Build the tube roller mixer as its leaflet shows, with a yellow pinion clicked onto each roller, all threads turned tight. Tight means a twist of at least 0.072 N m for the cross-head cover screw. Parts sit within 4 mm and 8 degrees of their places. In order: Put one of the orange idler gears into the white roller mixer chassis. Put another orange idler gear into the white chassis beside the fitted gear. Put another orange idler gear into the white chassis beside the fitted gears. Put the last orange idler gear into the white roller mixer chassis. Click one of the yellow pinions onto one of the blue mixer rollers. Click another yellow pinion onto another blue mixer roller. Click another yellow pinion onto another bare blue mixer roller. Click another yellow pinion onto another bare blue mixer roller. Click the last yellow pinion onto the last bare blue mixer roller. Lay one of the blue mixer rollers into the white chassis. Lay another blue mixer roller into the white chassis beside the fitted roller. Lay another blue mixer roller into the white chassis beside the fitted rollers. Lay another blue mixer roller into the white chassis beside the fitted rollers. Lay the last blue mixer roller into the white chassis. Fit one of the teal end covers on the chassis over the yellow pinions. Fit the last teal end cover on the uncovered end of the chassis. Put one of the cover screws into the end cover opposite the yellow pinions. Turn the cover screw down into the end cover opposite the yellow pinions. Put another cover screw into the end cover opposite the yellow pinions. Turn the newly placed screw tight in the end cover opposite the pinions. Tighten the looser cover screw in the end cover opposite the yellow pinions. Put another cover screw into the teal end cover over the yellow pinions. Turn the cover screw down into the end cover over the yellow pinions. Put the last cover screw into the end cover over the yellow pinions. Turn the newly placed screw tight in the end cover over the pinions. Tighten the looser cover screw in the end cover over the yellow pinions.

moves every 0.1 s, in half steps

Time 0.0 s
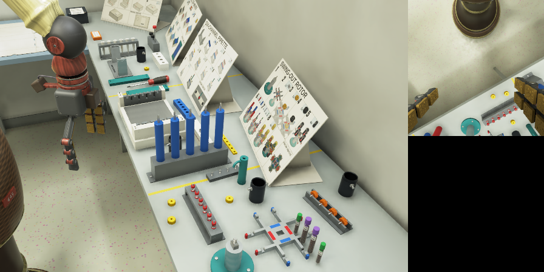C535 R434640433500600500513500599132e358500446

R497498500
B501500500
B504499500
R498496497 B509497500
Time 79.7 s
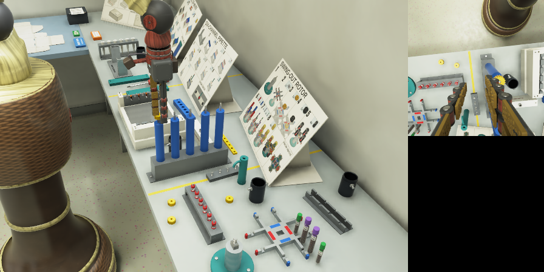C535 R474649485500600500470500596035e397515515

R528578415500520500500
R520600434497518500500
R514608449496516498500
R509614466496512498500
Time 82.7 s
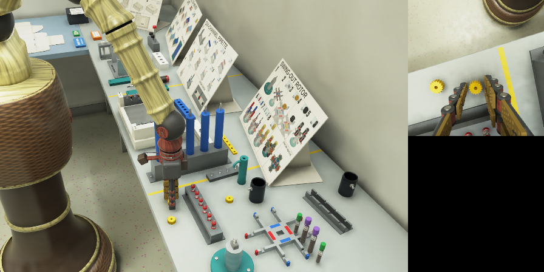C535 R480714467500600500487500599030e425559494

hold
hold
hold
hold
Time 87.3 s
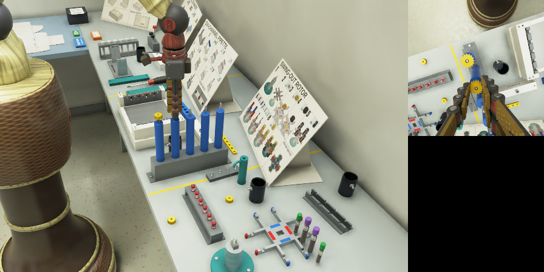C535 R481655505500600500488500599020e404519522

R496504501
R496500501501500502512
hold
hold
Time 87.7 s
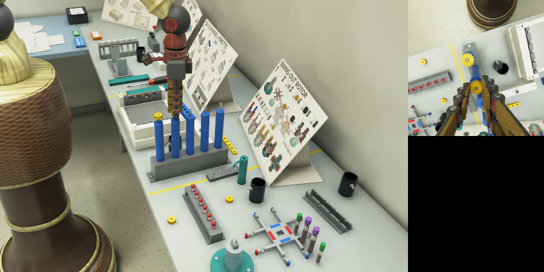C535 R482655505499600500488500599020e404519522

R493498500
hold
R496498501
hold
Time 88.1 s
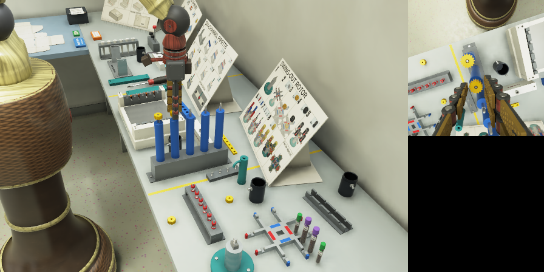C535 R481656505499600501488499599033e404519522

hold
hold
hold
hold
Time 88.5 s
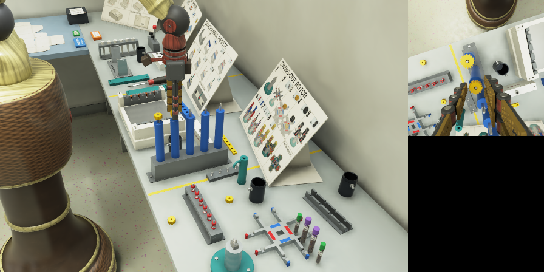C535 R481656505499600501488499599033e403518522

hold
hold
R497480500
R498466494499500498503
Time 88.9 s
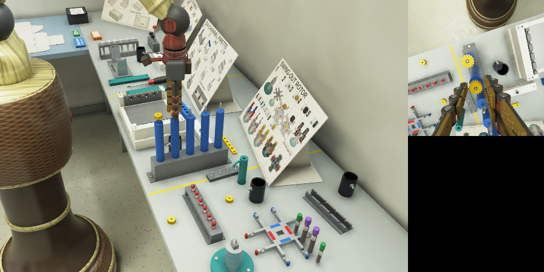C535 R481655505499600501488499599032e403518522

R498456468
R497464440
R498478406
R498498386
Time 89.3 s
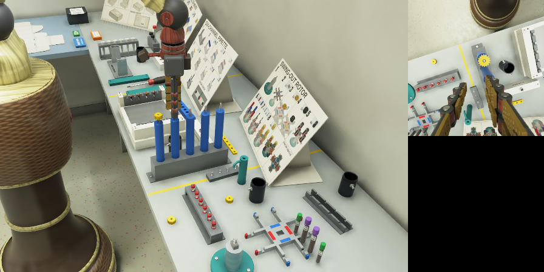C535 R481648494500600500488500599035e401516518

R500520379
R501538383
R500556394
R499570403
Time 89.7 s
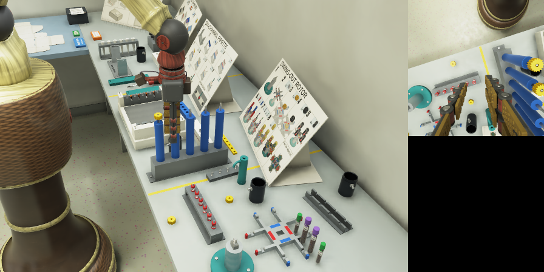C535 R482655470499600501488499599036e406524506

R496582412
R496592420
R498602431
R499608446498500497500
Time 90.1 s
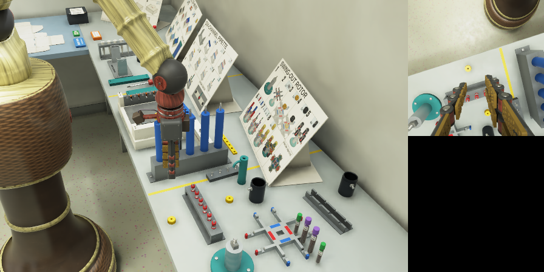C535 R482674453499600501488499599036e413537494

R499608466
R497600482
R496584495
R497566502
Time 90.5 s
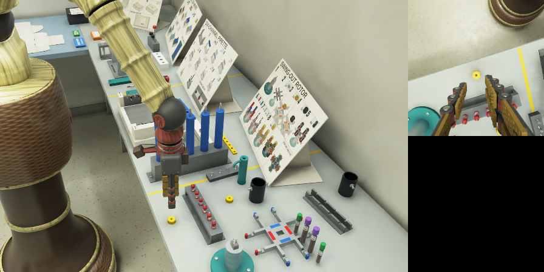C535 R482694448500600501488499599036e418551488

R500542503
R497526502
R498508501
hold
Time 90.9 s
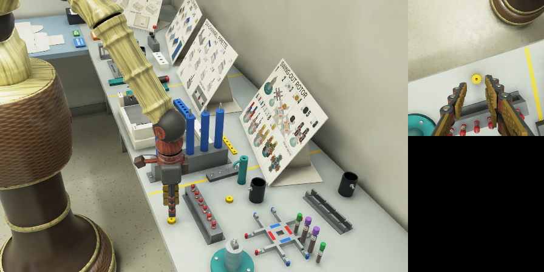C535 R482701448500600500488500599036e420555487

R498496501
hold
hold
R497514502
R497530502
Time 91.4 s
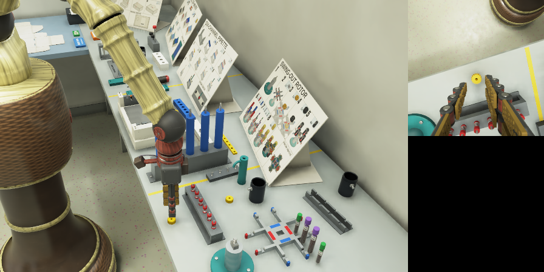C535 R482702448500600500488500599036e420556486

R495548504
R498550501
R494544502
R496524501
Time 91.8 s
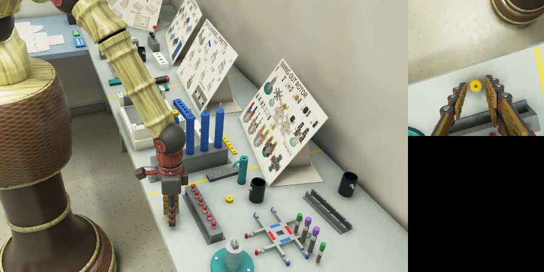C535 R481712448500600500488500599035e423563485

R498506501
R497500502
hold
R496496501500500500464
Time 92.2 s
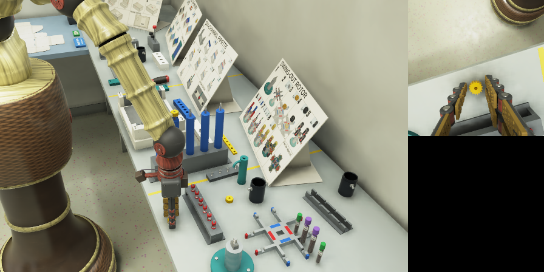C535 R481714448500600500488500599036e423564485

hold
hold
hold
hold
hold
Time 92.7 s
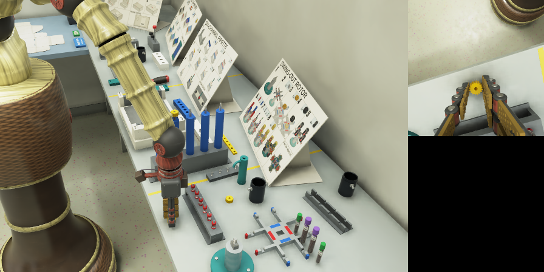C535 R481714448500600500488500599022e423564485

hold
hold
hold
hold
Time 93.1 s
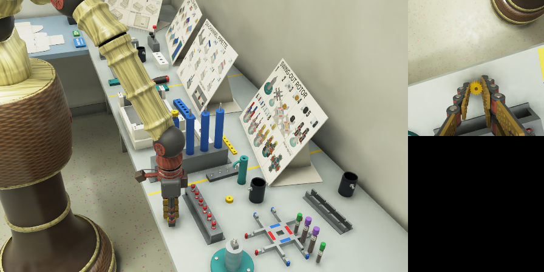C535 R481714448500600500488500599021e423564485

hold
hold
R498482501
R498462501
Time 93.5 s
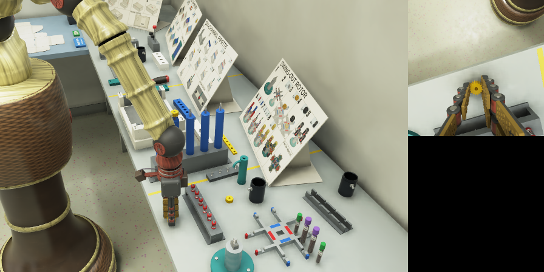C535 R481712448500600500488500599020e423564485

R498434501
R498414501
R498392501
R498378504
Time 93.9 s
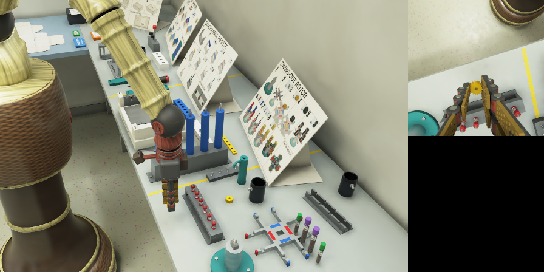C535 R481695448501600500488501599020e419552487

R501372514
R503374528
R507380548
R510388565
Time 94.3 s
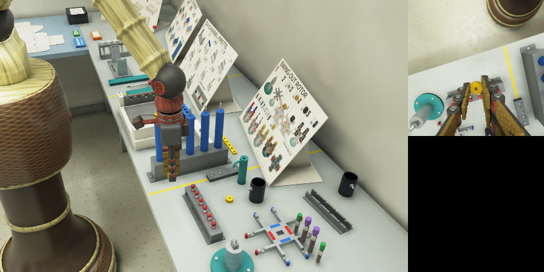C535 R482671455501600500488501599020e412536495

R512398581
R515406589
R517420601
R518430609
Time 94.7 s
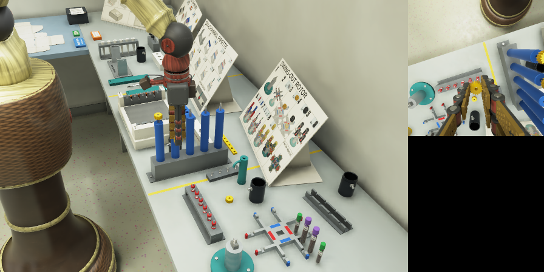C535 R486654473501600499488501599020e407525506

R519446617
R520458618
R518474615
R518484605
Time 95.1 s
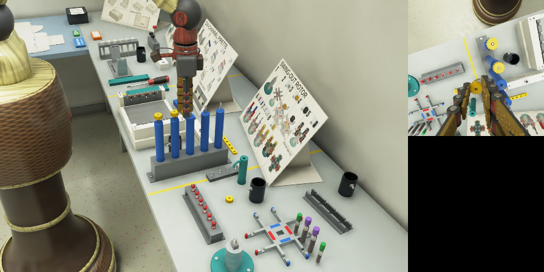C535 R490647496500600499488501599020e405519518

R513492589
R510496568
R505496546
R502496529
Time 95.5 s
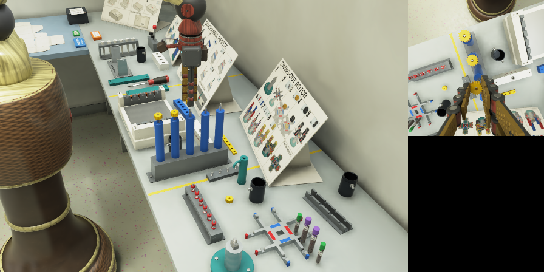C535 R493647508500600500488500599020e406519524

R499496516
hold
hold
hold
R496508501
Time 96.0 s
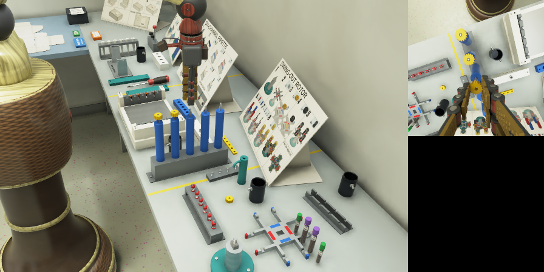C535 R493647510500600500488500599020e406519525

R496518501
R496524501
R498520501
R497518502
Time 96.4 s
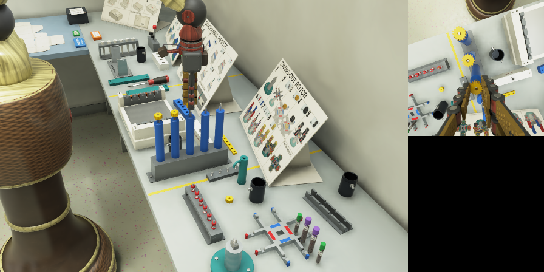C535 R493652510500600500488500599020e408521525

R497516502
R496514501
R496516501
R496518501
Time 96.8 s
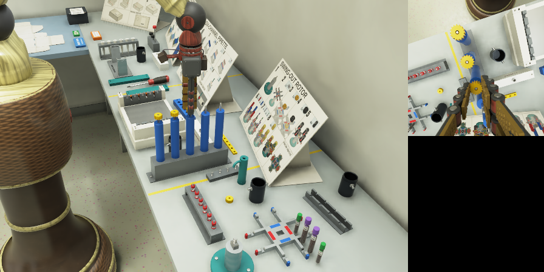C535 R493655510500600500488500599020e410522524

R494520502
R492524503
R492530503
hold
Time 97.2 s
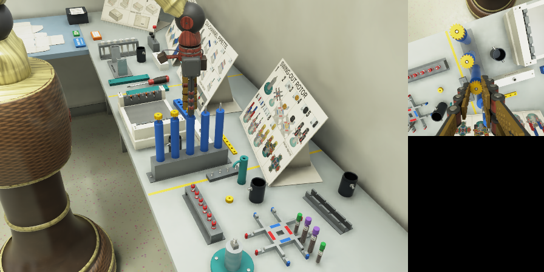C535 R493655510501600500488500599020e410523524

hold
R493520500
R493512500
R494504499
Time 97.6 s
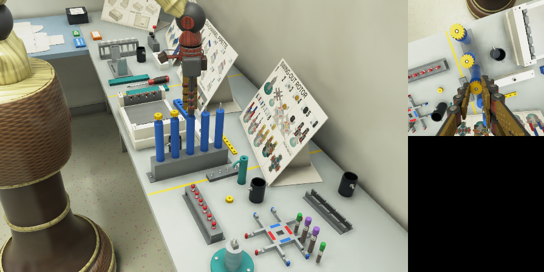C535 R493655510501600500488500599020e410523524

R496500501501500502513
R493498500
R493498500
hold
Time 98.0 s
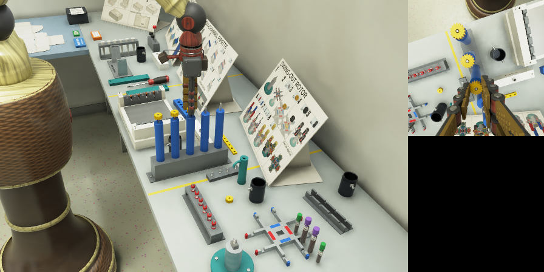C535 R493655509500600500488500599021e410522524

hold
hold
hold
hold
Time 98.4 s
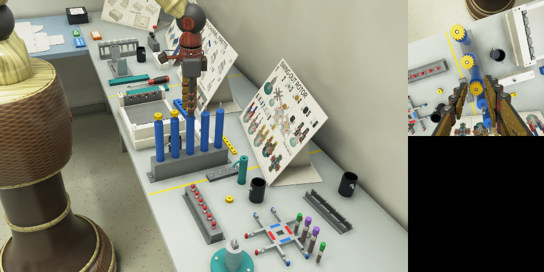C535 R493656510500600500488500599033e410523524

hold
hold
R497484502
R497472502
